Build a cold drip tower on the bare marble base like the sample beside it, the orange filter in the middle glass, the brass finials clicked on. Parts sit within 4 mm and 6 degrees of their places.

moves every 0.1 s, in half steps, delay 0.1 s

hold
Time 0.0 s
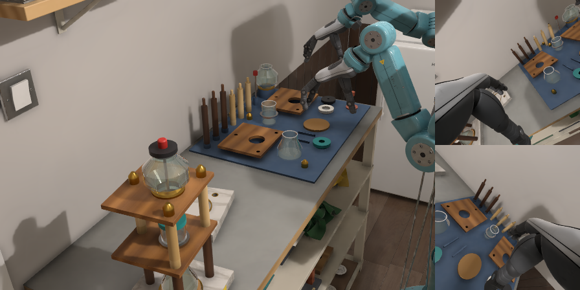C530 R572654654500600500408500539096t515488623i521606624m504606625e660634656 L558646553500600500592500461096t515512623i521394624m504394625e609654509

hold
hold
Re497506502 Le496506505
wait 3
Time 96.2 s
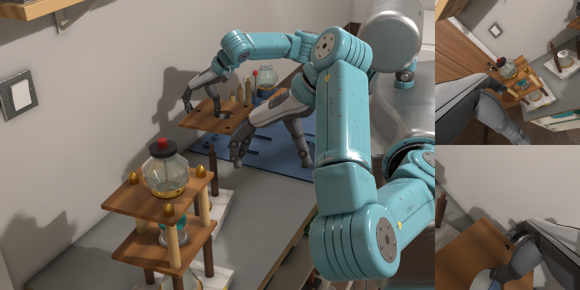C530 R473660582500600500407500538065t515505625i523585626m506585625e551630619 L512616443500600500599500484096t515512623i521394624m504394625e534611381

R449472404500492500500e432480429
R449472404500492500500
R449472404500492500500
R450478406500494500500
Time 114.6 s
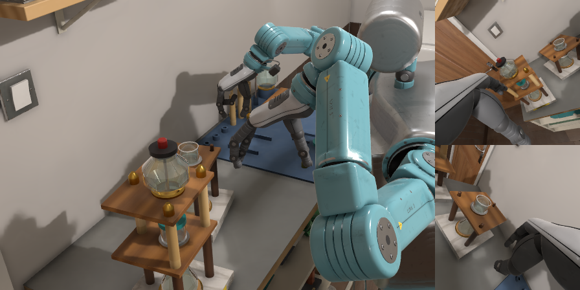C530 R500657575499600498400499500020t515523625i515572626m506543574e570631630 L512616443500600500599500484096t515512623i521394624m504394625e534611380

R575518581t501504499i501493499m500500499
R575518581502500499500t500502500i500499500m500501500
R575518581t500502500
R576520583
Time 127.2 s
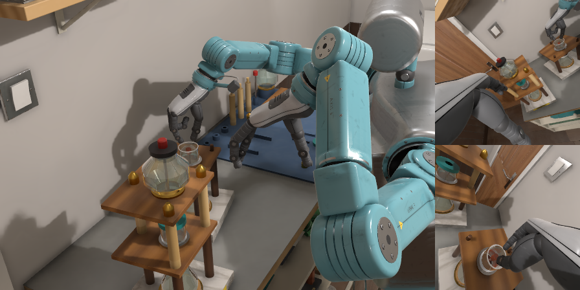C530 R466655537500600500406500466007t515531624i515563625m506543574e533629600 L512616443500600500599500484096t515512623i521394624m504394625e534611380

Rt500469501i505530502m498525543
Rt500465499i507534499m497549546
Rt501474497m500551529
Ri505514496m502534509
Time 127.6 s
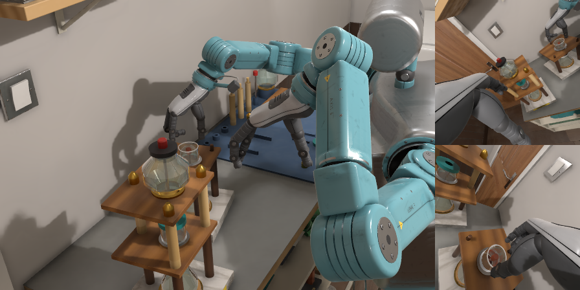C530 R466655537500600500406500466059t515504626i519591628m504564616e533629600 L512616443500600500599500484096t515512623i521394624m504394625e534611380

Rt500492498m503517500
Rm502512500
Ri500501500
Ri500499501m500505500
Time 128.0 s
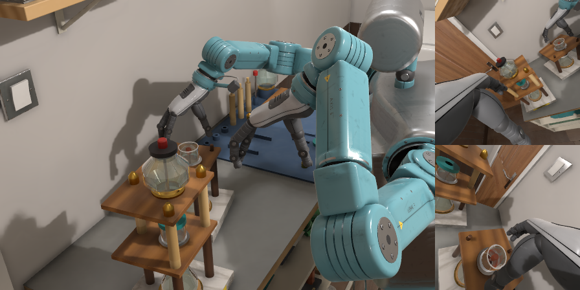C530 R466655537500600500406500466096t515488623i524605624m506601626e533629600 L512616443500600500599500484096t515512623i521394624m504394625e534611380

R500496500t500503501i500493501m500497499
R502480503t500508501i500487501m500491499
R510464508500498500500t500511501i500488500m500489499
R533462527500492500500t500511501i500496500m500494501
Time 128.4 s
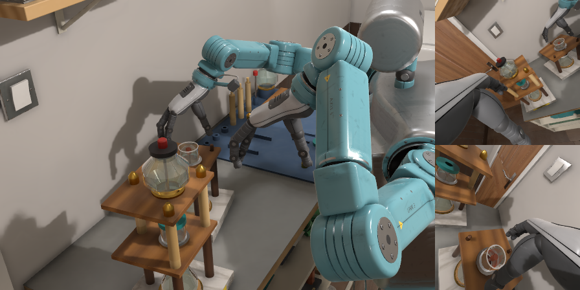C530 R467652538500600500406500466090t515493624i524595626m507600625e533628600 L512616443500600500599500484096t515512623i521394624m504394625e534611380

R559476548500488500500t500505500i500498500m500494500
R573502563500486500500t500501500m500499500
R578526567499484498500t500504501i500496500m500497500
R580540566501484497500t500502500i500499500m500498500e583522576
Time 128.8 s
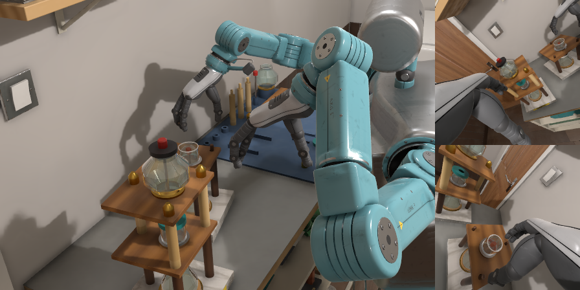C530 R479650548499600500409499458078t515500624i524592625m507594625e545630614 L513616443500600500599500484096t515512623i521394624m504394625e534611380

R580544566502484499500t500504500
R579544565499484498500t500506500i500498500m500497500
R579542565499484498500t500499500i500501500m500499500
R579544565501484497500t500498500
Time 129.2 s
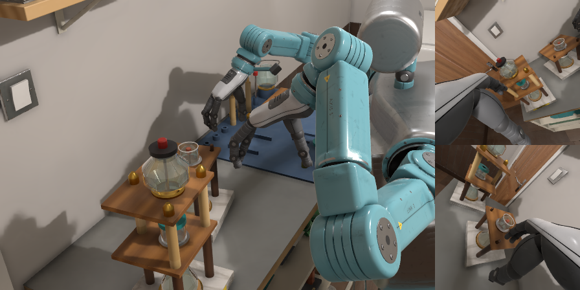C530 R496659562499600500415499447070t515505625i524590625m506591625e566634628 L512616443500600500599500484096t515512623i521394624m504394625e534611380

R579544565501484497500m500501500
R578542567500484500500
R578542567500484500500
R579542565499484498500
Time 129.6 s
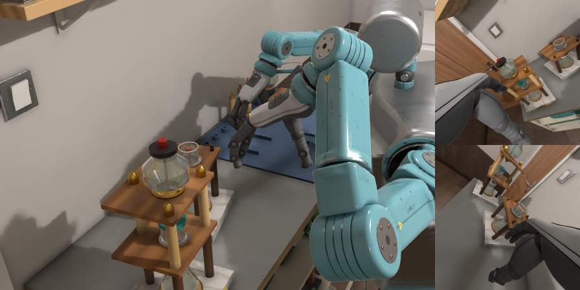C530 R513668576499600500422499437074t515503625i524591626m506591625e592632634 L512616443500600500599500484096t515512623i521394624m504394625e534611380

R579542565501484497500
R577542566502484499500
R578544567500484500500e597464479
R578544567500484500500
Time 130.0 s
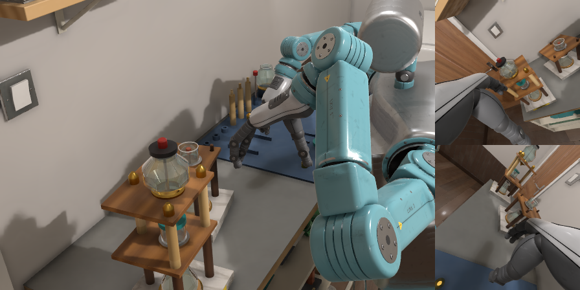C530 R530677590500600500430500429074t515502625i524591626m506591625e615623632 L512616443500600500599500484096t515512623i521394624m504394625e534611380

R577542566502484499500
R579542565502484499500
R579542565502482499500
R578542567502482499500
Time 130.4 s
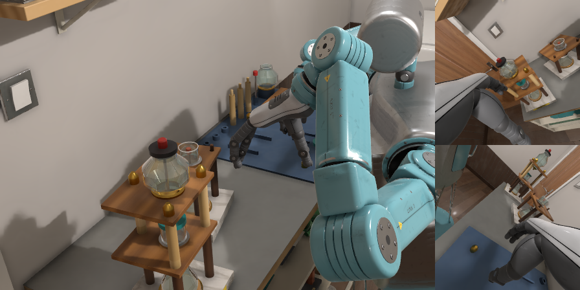C530 R547686604500600500438500421074t515502625i524591626m506591625e629619626 L512616443500600500599500484096t515512623i521394624m504394625e534611380

R577544566502484499500
R570548558500486500500
R558552549500488500500
R537548531502490499500
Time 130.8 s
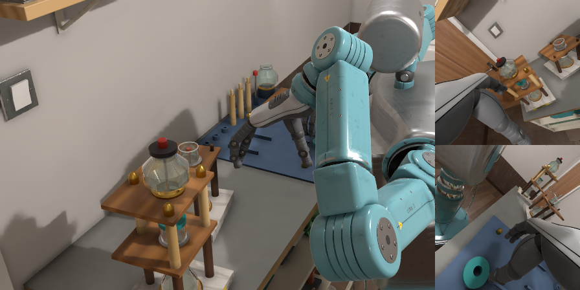C530 R563696617499600499447499415074t515502625i524591626m506591625e635619623 L513616443500600500599500484096t515512623i521394624m504394625e534611381

R516540516
R505522504
hold
R500500500
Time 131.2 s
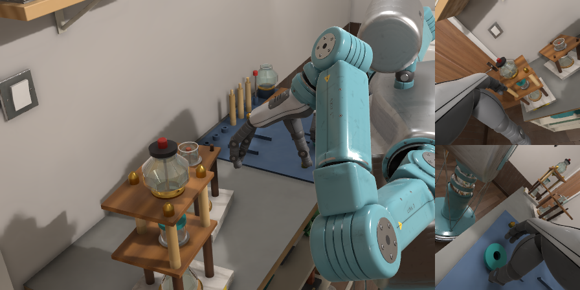C530 R566703621500600500450500413074t515502625i524591626m506591625e634620623 L512616443500600500599500484096t515512623i521394624m504394625e534611381

hold
R498502501t500501500i500498500m500497500
R499516498499500498500t500503500i500496500m500495500
R499532498i500496500m500495500
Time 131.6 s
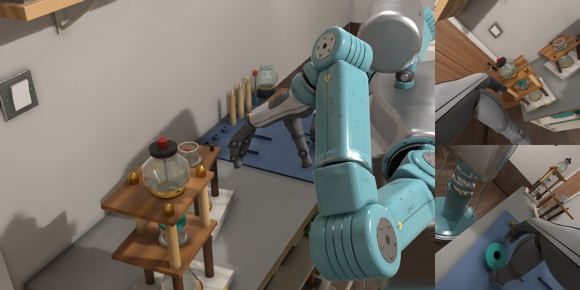C530 R566704621500600500450500413071t515503625i524589625m506589625e633620624 L513616443500600500599500484096t515512623i521394624m504394625e534611381

R497534499t500503500i500495500m500495500
R500528500t500503500i500496500m500495500
R500516500t500503500i500495500m500495500
Rt500503500i500495500m500495500
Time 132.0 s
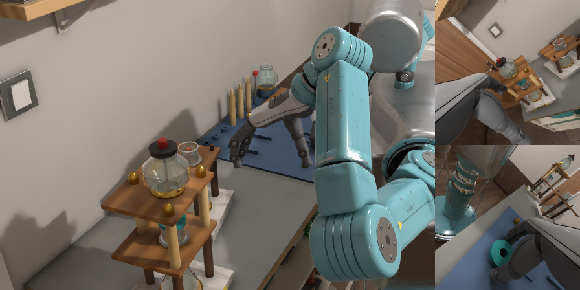C530 R566710620501600500450500413063t515506625i524585625m506584625e631622625 L512616443500600500599500484096t515512623i521394624m504394625e534611381

R500500500t500503500i500495500m500495500
Rt500504500i500495500m500495500
Ri500495500m500495500
Rt500504500i500495500m500495500
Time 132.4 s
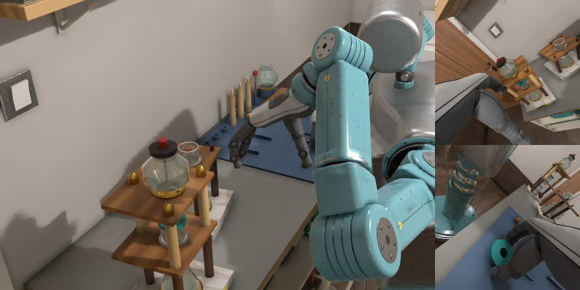C530 R566710620500600500450500413053t515510625i524578626m506577625e630622626 L512616443500600500599500484096t515512623i521394624m504394625e534611381

Rt500501500i500499500m500499500
Rt500507499i500498499m500498499
R500498500t500513499i500496499m500496499
R500482500t501514498i499494499m500495498
R496462498t501514498i499492499m500492498
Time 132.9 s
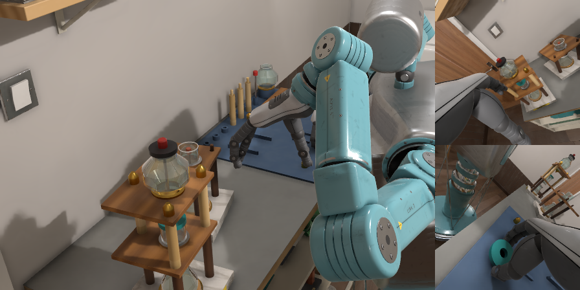C530 R566710620501600500450500413051t515511624i524578625m506577625e630622626 L512616443500600500599500484096t515512623i521394624m504394625e534611381

R481444484
R460434465500502500500t501514499
R440440450500504500500
R428450438500504500500
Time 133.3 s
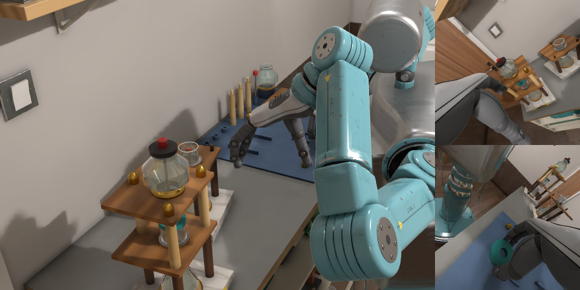C530 R560697616501600500449501414050t515511624i524577625m506576625e631619625 L513616443500600500599500484096t515512623i521394624m504394625e534611381

R420454434498504501500
R420456434498504501500
R420458434498504501500
R420456434500504500500
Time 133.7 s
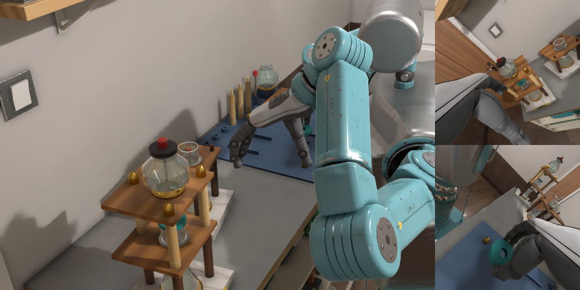C530 R544688602501600500447501415050t515511624i524577625m506576625e620622630 L512616443500600500599500484096t515512623i521394624m504394625e534611381

R420456434500504500500
R422456433498504501500
R422456433498506501500
R420456434
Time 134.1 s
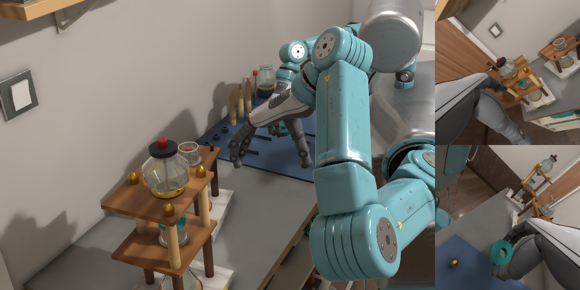C530 R529679589501600500445501416050t515511624i524577625m506576625e606628634 L512616443500600500599500484096t515512623i521394624m504394625e534611381

R420456434498504501500e387526495
R420456434498506501500e390514487
R420456434
R420458434500504500500
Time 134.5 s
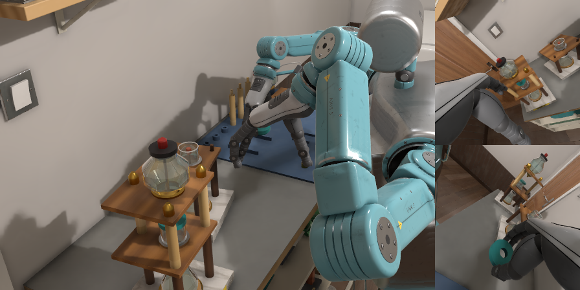C530 R509669573501600500442500419050t515511624i524577625m506576625e577634632 L512616443500600500599500484096t515512623i521394624m504394625e534611380

R420458434500504500500
R422456433501504502500
R422456433499504503500
R420456434499504503500e410474440
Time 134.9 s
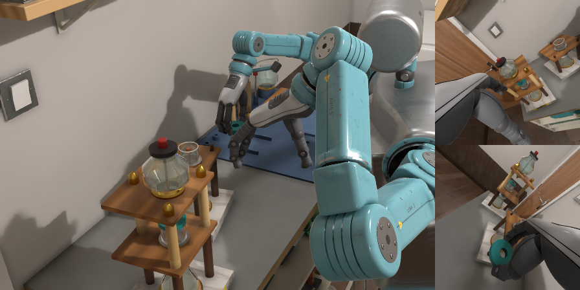C530 R492659559501600500440501420050t515511624i524577625m506576625e554633621 L512616443500600500599500484096t515512623i521394624m504394625e534611380

R420456434500504500500e420468436
R421458435500504500500
R424464436499504503500
R431478444499504503500
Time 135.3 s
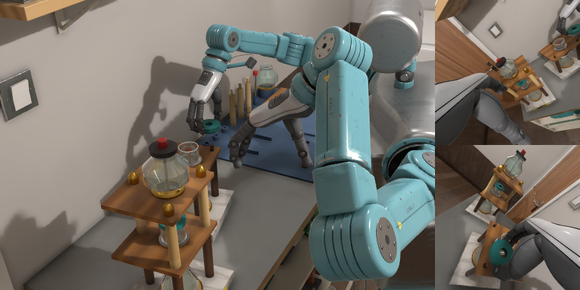C530 R477651546501600500437501422050t515511624i524577625m506576625e541628610 L512616443500600500599500484096t515512623i521394624m504394625e534611381

R454502462
R477522481
R492520495
hold
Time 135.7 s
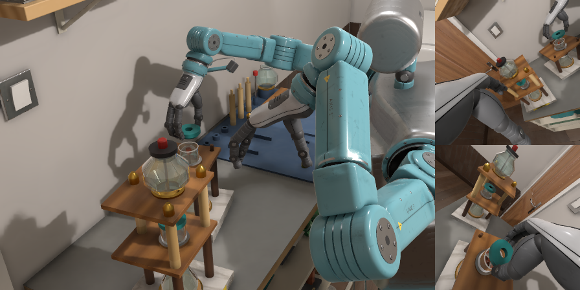C530 R467651537501600500436500423050t515511624i524577625m506576625e533626600 L512616443500600500599500484096t515512623i521394624m504394625e534611381

hold
hold
R497510499
R495520499
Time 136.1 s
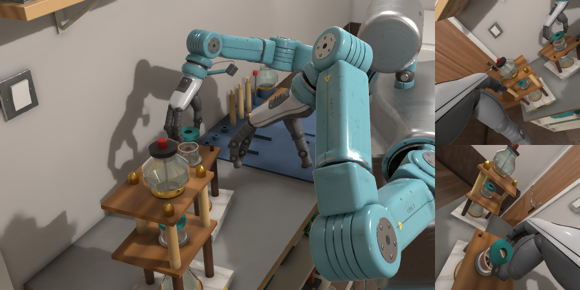C530 R467652537500600499436500423050t515511624i524577625m506576625e533627600 L512616443500600500599500484096t515512623i521394624m504394625e534611381

R497524499
R500520500
R500520500
R498520501
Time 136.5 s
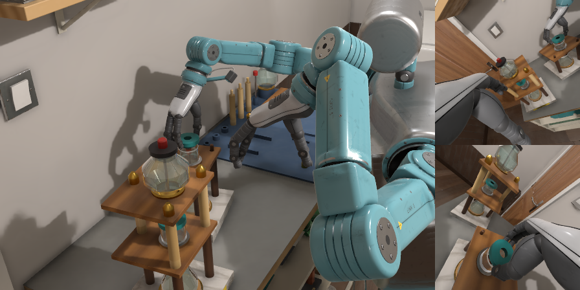C530 R466656537500600499436500423050t515511624i524577625m506576625e533629600 L512616443500600500599500484096t515512623i521394624m504394625e534611381

R498516501
R500512500
hold
hold
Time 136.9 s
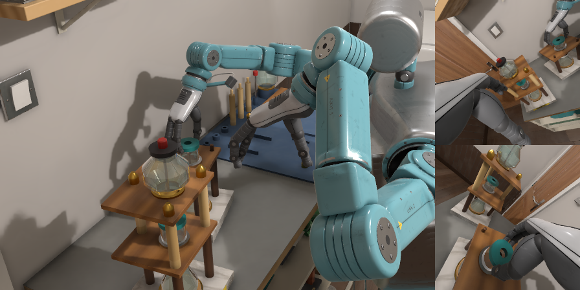C530 R466659537500600500436500423050t515511624i524577625m506576625e533631600 L512616443500600500599500484096t515512623i521394624m504394625e534611381

hold
Rt500507500i500496500m500496500
Rt499500500i500499500m500499500
Rt500499500i500501500m500501500
R500502500t500499500i500502500m500502500
Rt500499500i500503500m500503500
Rt500498500i500503500m500503500
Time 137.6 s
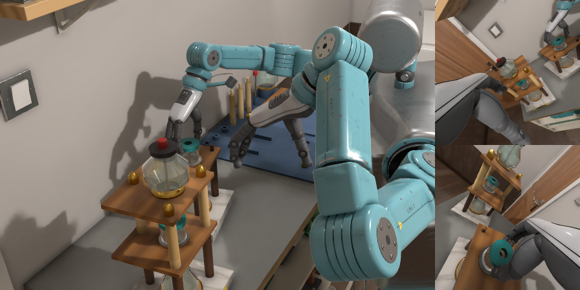C530 R466660537500600499436500423054t515509624i524579625m506578625e533631600 L512616443500600500599500484096t515512623i521394624m504394625e534611381

Rt500493500i500509500m500510500
Rt500496500
Rt500498500m500507500
hold
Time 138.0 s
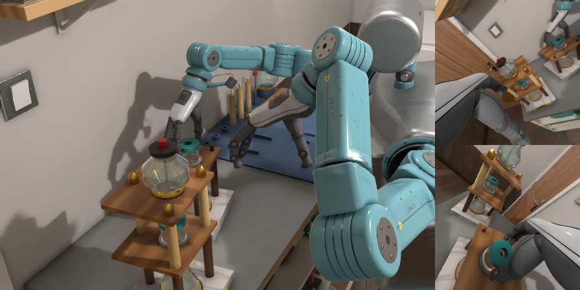C530 R466660537500600499436500423067t515504624i524587625m507587625e533631600 L512616443500600500599500484096t515512623i521394624m504394625e534611381

R500488500t500501500
R500470500
R503450512500502500500t500506500i500494500m500494500
R509436534500506500500t500512500i500488500m500489500e512462516
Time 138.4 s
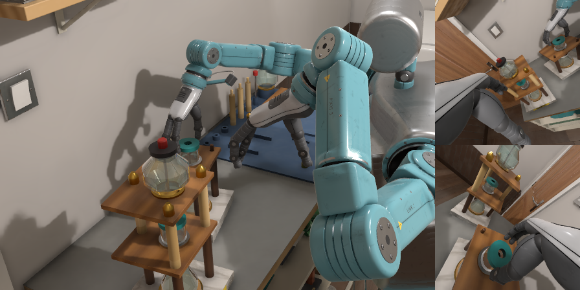C530 R466656537500600499436500423067t515505624i524588625m507588625e533628600 L512616443500600500599500484096t515512623i521394624m504394625e534611381

R515446563500508500500t500512500i500488500m500488500
R520472588500510500500t500511500i500495500m500493500
R524498602500512500500t500503500i500495500m500495500
R525514607502512499500t500502500m500497500
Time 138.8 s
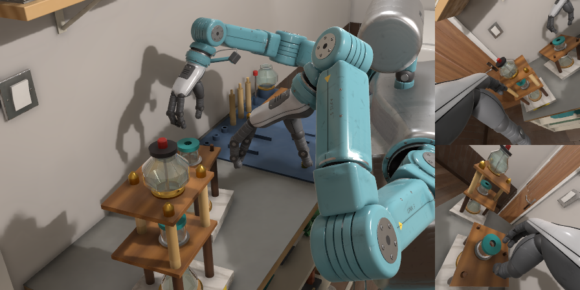C530 R469647549500600499432500427044t515517624i524576625m506576625e538625607 L513616443500600500599500484096t515512623i521394624m504394625e534611381

R524520605502512499500i500499500m500499500
R524522602500512500500t500506499i499497499m500497499e561512552
R525522604500512500500t500501500i500499500m500499500
R525522604502512499500t500505500i500497500m500497500
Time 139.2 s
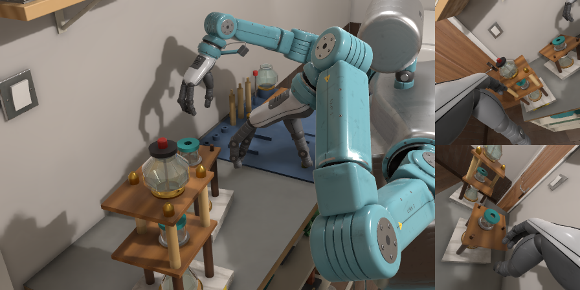C530 R475651575500600500425499434037t515521624i524573625m506573625e553629621 L512616443500600500599500484096t515512623i521394624m504394625e534611381

R524522605502512499500t500499500i500501500m500500501
R523520603500512500500i500501500
R524520602500514500500t500498500m500501500
R525520604500514500500
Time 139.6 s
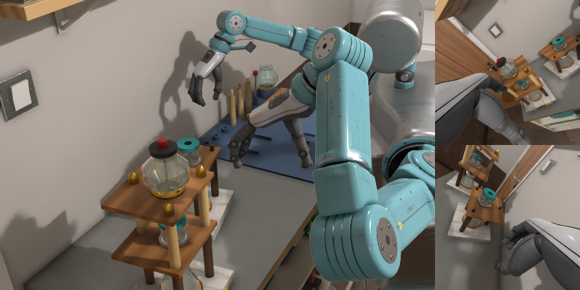C530 R480655597500600500419500441036t515521624i524573625m506572626e565631628 L512616443500600500599500484096t515512623i521394624m504394625e534611381

R524522605500512500500e544498518
R524522605502512499500
R525520604502512499500
R524522602500512500500
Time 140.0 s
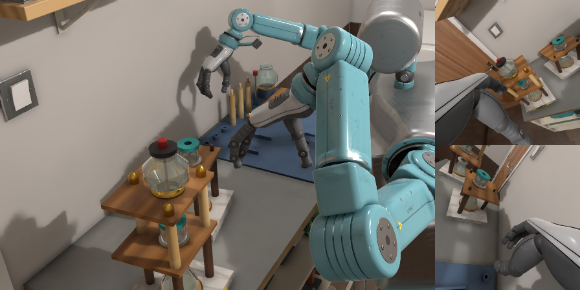C530 R485659617500600500414500448037t515521624i524573625m506573625e572631630 L512616443500600500599500484096t515512623i521394624m504394625e534611381

R524520602500512500500
R525520604502512499500
R524520605502512499500
R523522603502514499500
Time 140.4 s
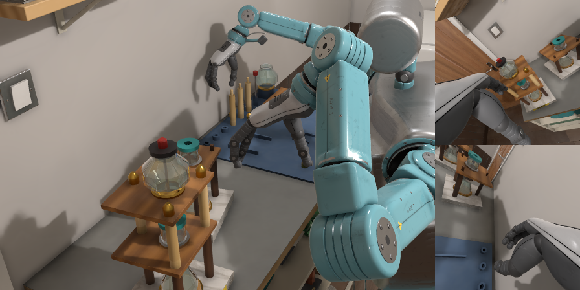C530 R491664642500600500410500457037t515521624i524573625m506573625e575632631 L513616443500600500599500484096t515512623i521394624m504394625e534611381

R521526597500512500500
R521534590500510500500
R517538567502508499500
R508538537
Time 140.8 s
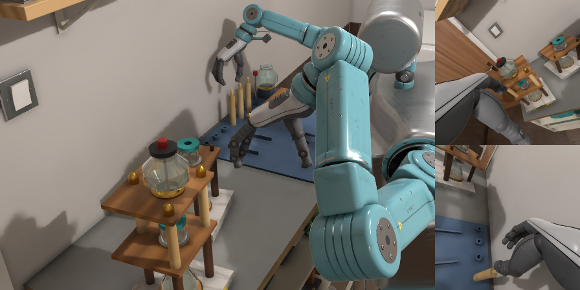C530 R495670660500600499407500464037t515521624i524573625m506573625e572633630 L513616443500600500599500484096t515512623i521394624m504394625e534611381

R501528513
R499512503501502502500
R500502500
hold
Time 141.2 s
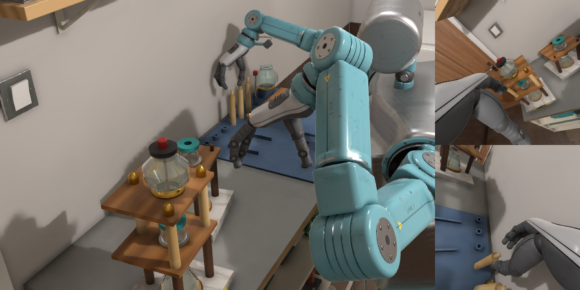C530 R496675665500600500406500466037t515521624i524573625m506573625e570634629 L512616443500600500599500484096t515512623i521394624m504394625e534611381

hold
R497516502501500497500
R497534502t500503500i500498500m500497500
R496548500t500505500i500496500m500495500
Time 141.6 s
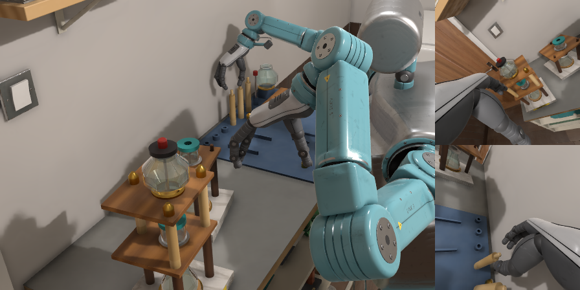C530 R496676665500600500406500466037t515521624i524573625m506573625e569635629 L513616443500600500599500484096t515512623i521394624m504394625e534611381

R498550501i500496500m500495500
R500542500t500504500i500496500m500495500e502510499
R500530500t500504500i500496500m500495500
R500514500i500496500m500495500
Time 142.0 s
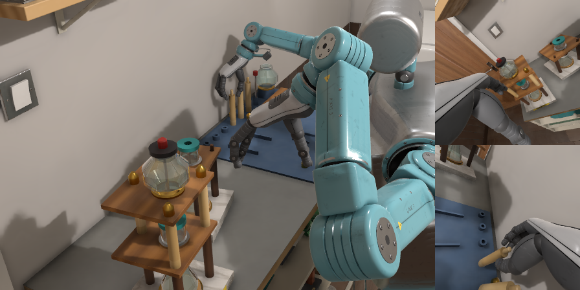C530 R495687665501600500406501466026t515526624i524568625m506566625e568638629 L512616443500600500599500484096t515512623i521394624m504394625e534611381

R500506500t500504500i500496500m500495500
Rt500504500i500496500m500495500
Rt500504500i500496500m500495500
Rt500504500i500496500m500495500
